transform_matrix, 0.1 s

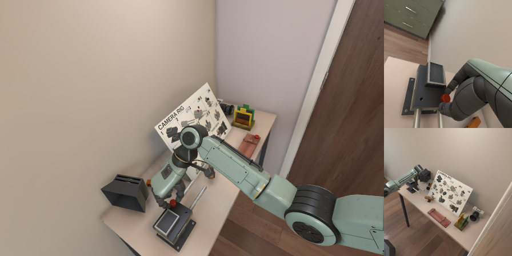R 661 374 110, 0 0 -100, 0 100 0, 10, tips 19 34 149, 21 75 151, 8 52 90, -13 48 79. Base. Camera 311 420 704, 71 -31 -63, -47 -88 -10
matrix: -1.000 -0.002 -0.001 0.661 -0.002 1.000 -0.003 0.374 0.001 -0.003 -1.000 0.110; gripper: 0.010; thumb: 0.019 0.034 0.149; index: 0.021 0.075 0.151; middle: 0.008 0.052 0.090; ring: -0.013 0.048 0.079
base: 0.000 0.000 0.000

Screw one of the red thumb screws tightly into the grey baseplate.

matrix: -1.000 0.000 -0.002 0.662 0.000 1.000 -0.004 0.374 0.002 -0.004 -1.000 0.110; gripper: 0.003; thumb: 0.020 0.044 0.147; index: 0.022 0.068 0.148; middle: 0.008 0.052 0.089
base: 0.000 0.000 0.001
